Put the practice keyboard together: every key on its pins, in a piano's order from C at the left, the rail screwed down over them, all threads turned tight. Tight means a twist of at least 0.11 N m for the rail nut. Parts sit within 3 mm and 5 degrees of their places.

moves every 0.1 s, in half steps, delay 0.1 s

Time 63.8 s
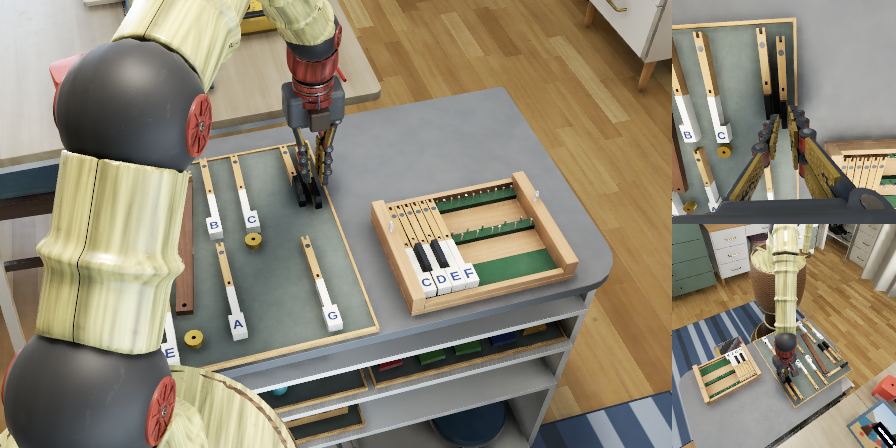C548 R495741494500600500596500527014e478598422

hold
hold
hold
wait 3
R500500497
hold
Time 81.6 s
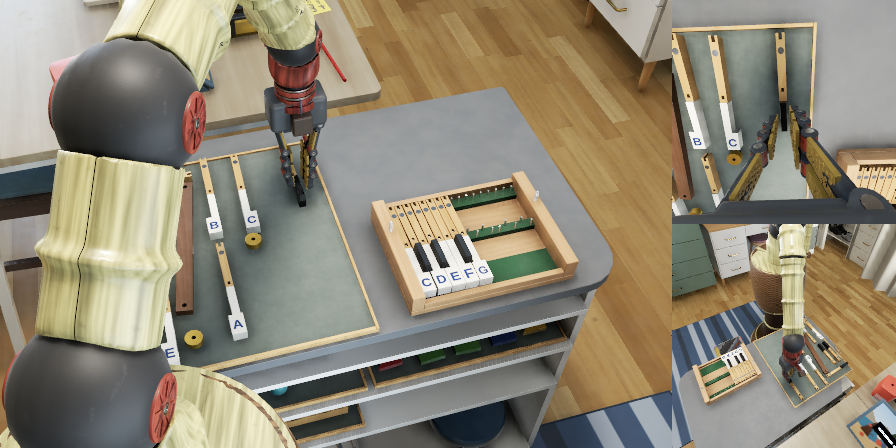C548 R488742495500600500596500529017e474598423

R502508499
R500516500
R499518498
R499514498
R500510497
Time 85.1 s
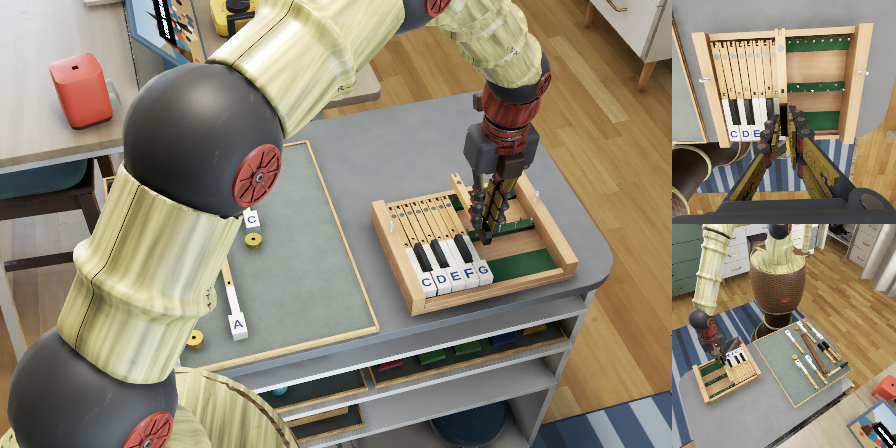C548 R563733459500600499596500528010e514592400

hold
hold
hold
hold
hold
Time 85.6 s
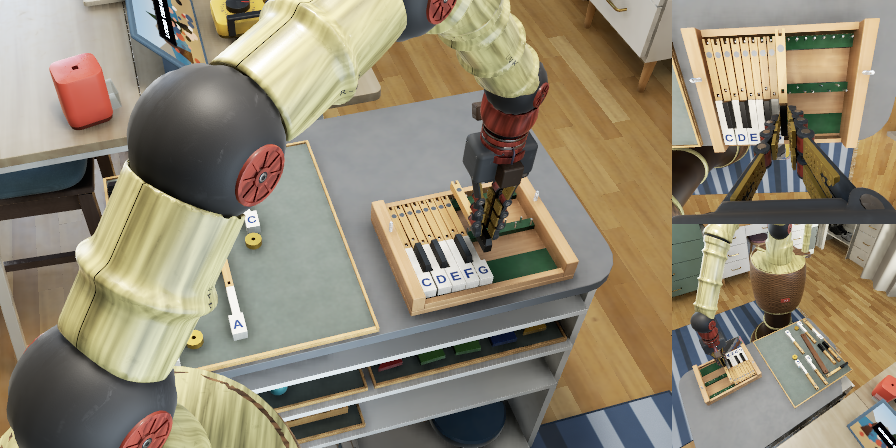C548 R563734459500600500596500528010e514592400

R497500500
R494500499
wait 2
R499500498
hold
R499502498
R498508497
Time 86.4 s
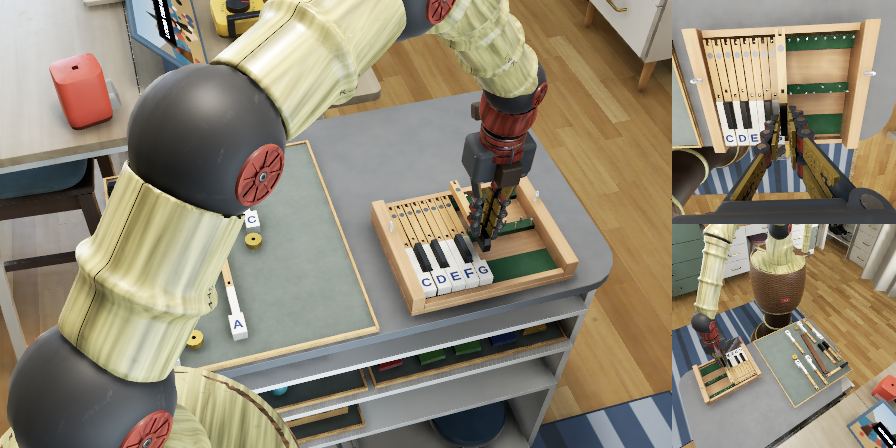C548 R562734459500600500596500528010e514592400

R499512496
R499512496
R500510497
R499512498
R498512497
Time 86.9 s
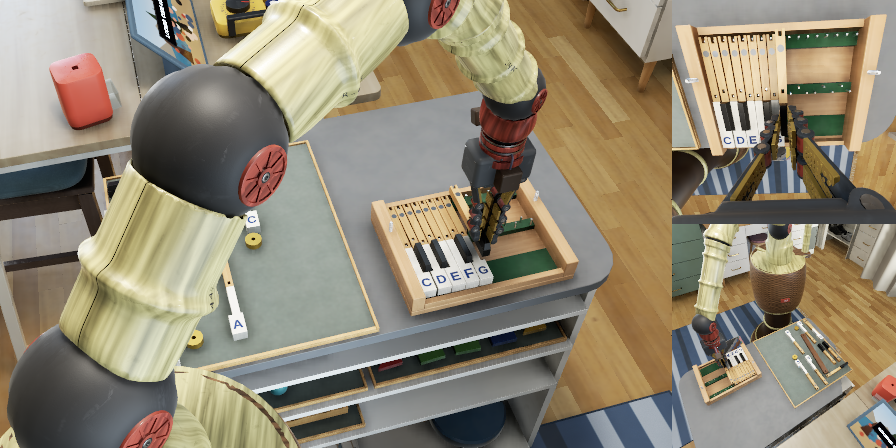C548 R563736459500600500596500528010e515594401

R496510498
R496508498
R499510498
R499514498
R499516498
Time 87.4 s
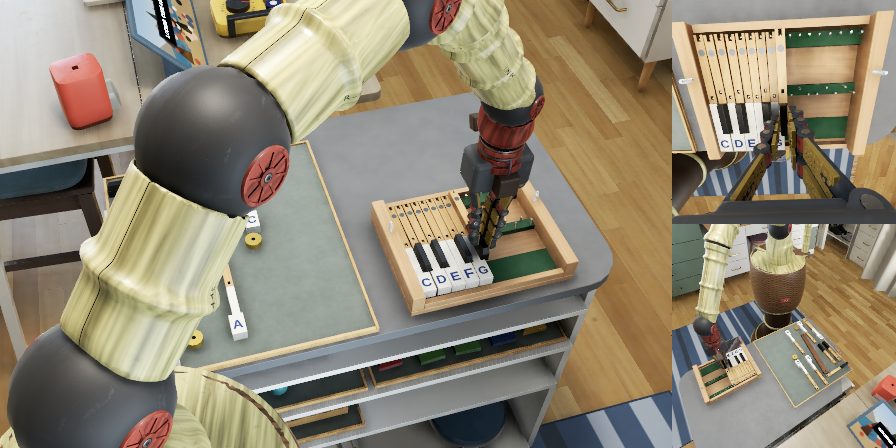C548 R562739459500600500596500528010e516596402

R499514498500500500510
R499506498500500500504
hold
hold
hold
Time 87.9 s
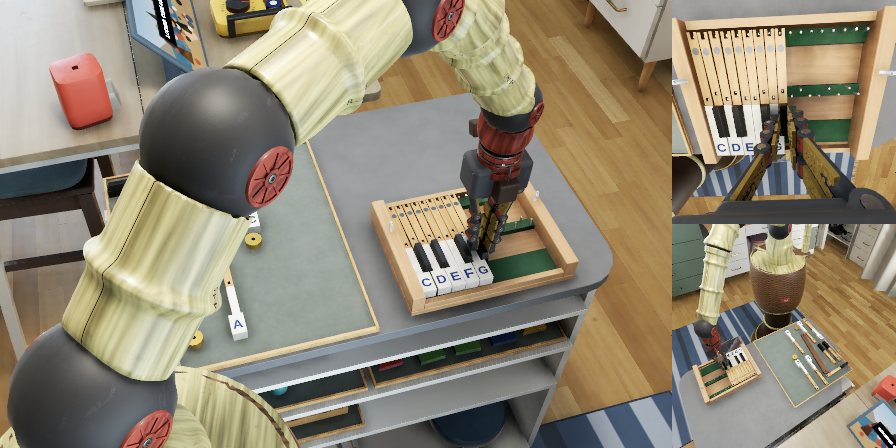C548 R563742459500600500596500528014e516598402

hold
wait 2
R498482497
R493464497
R470444496
R441444493500500500506
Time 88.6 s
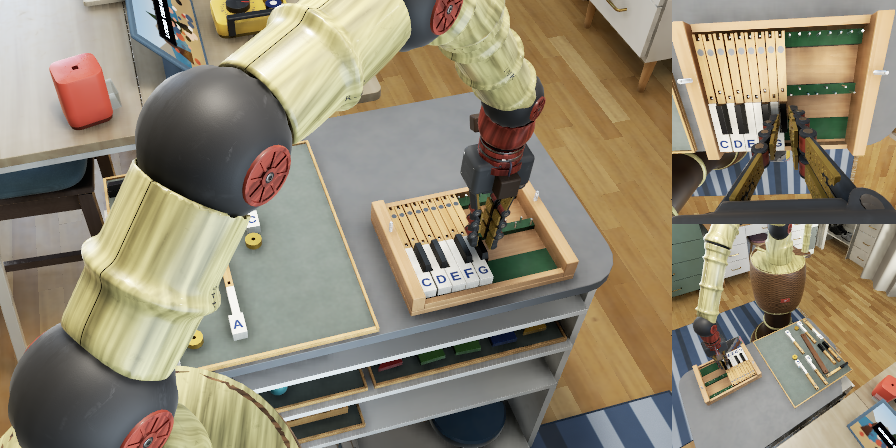C548 R562736458500600500596500528014e513592400

R410460491
R387486487
R377500487
R377502487
R376502485
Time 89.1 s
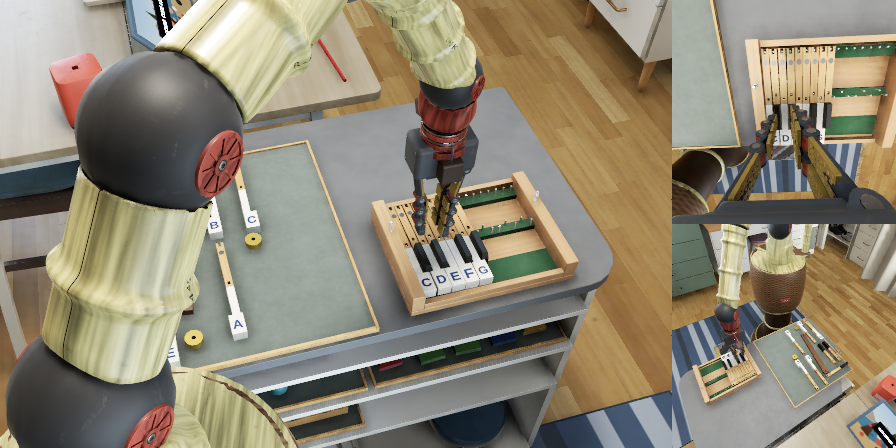C548 R531730456501600500596499528020e497579399

R378500484
R378500484
R377500487
R377502487
R377502487
